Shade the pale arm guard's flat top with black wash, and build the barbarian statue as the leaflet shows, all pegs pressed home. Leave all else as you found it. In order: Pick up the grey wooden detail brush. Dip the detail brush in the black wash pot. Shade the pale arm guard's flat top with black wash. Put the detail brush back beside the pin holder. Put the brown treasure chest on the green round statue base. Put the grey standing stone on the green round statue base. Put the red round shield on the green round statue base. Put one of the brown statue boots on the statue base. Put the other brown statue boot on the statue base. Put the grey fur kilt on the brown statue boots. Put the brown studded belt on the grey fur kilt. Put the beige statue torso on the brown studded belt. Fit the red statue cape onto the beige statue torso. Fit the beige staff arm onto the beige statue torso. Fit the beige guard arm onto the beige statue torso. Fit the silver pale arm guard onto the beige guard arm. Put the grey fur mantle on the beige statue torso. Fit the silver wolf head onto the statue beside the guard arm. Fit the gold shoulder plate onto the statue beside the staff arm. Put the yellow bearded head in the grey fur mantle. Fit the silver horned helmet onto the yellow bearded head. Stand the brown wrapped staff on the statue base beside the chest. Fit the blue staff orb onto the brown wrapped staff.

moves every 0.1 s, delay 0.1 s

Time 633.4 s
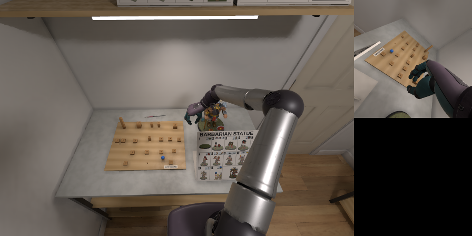C548 R522679393502600501400502490017t515531625i524563625m506563625r490540566l479539559e577580329

R449527460500486499500
R450527460500486499500
R450527459500485498500
R450527459500485498500
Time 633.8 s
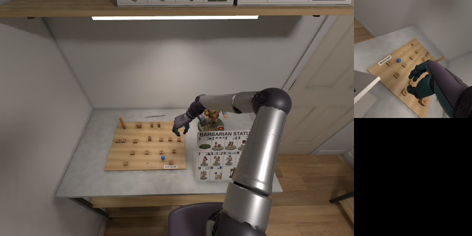C548 R503690378505600502404505472017t515531625i524563625m506563625r490540566l479539559e570582333

R450528459500485498500
R452527461500486498500
R456524464500487499500
R464521470500489499500
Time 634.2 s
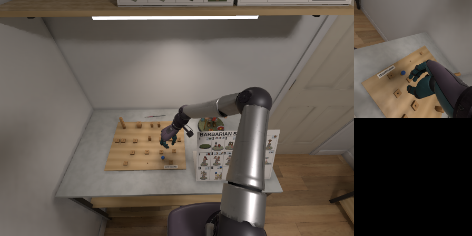C548 R489698367506600503409507458017t515531625i524563625m506563625r490540566l479539559e560585338

R474520477500491499500
R484519485500494499500
R492519492501495500500
R497517497
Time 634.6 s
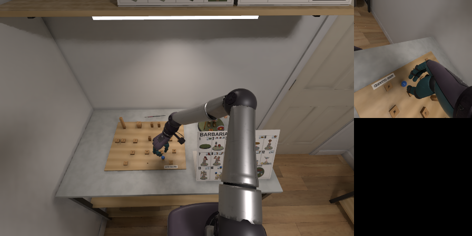C548 R482705361507600503414508450017t515531625i524563625m506563625r490540566l479539559e553589341

R500512499500498500500
R501507499
hold
hold
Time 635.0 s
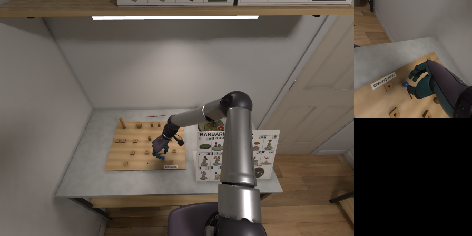C548 R482708361507600503414508449017t515531625i524563625m506563625r490540566l479539559e552592342

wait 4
R502499500
hold
hold
hold
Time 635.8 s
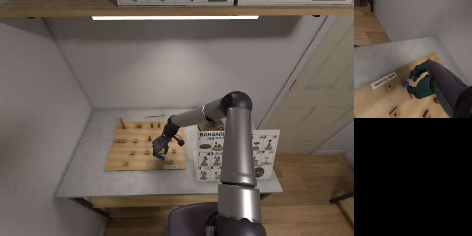C548 R482708361507600503414508449017t515531625i524563625m506563625r490540566l479539559e553592342

R501502499500500502500t500494499i500506500m500506500
R501506499499500504500t500493499i500507500m500507500
R502512500498501505500t500494500
R502515501497501506500
R502517500498500505500
